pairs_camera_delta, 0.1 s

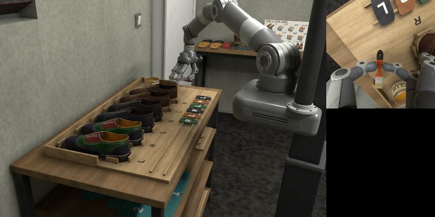R 135 -168 1830, -6 95 32, -76 16 -63, 11, tips 0 -21 158, 30 109 169, 0 14 160, -30 100 174. Base. Camera 641, 2 -92 -39

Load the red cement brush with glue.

position x=-14 y=-28 z=-6 rotation rx=-1.4 ry=+18.2 rz=+7.2 grip=-11 thumb thumb_x=+0 thumb_y=+4 thumb_z=-2 index index_x=+0 index_y=-7 index_z=+4 middle middle_x=+0 middle_y=-5 middle_z=-3 ring ring_x=+0 ring_y=-4 ring_z=+2 | base forward=+0 left=+0 turn_left=+0.0
